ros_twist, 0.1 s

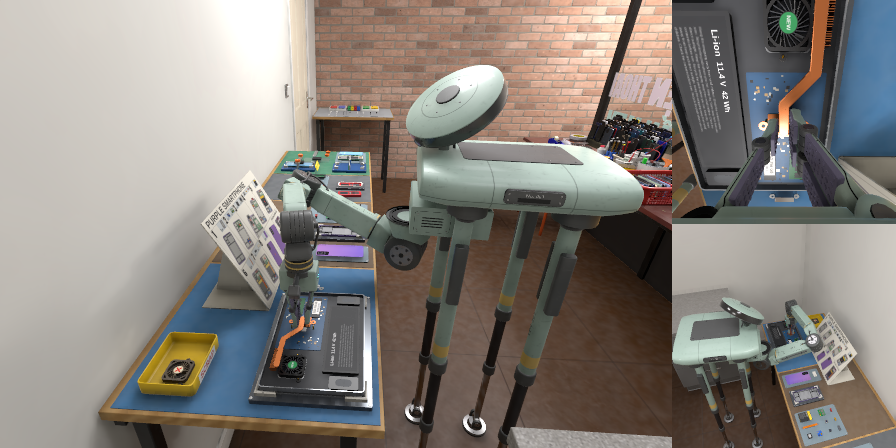R 468 300 55, 0 0 -100, 99 11 0, 12. Base. Camera 262 961 651, 16 -88 -45, -98 -18 0

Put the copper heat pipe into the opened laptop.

twist: {linear: {x: 0.006, y: -0.004, z: -0.012}, angular: {x: 0.00, y: 0.00, z: 0.00}}
gripper: {position: 0.006}
cmd_vel: {linear: {x: 0.000, y: 0.000}, angular: {z: 0.00}}
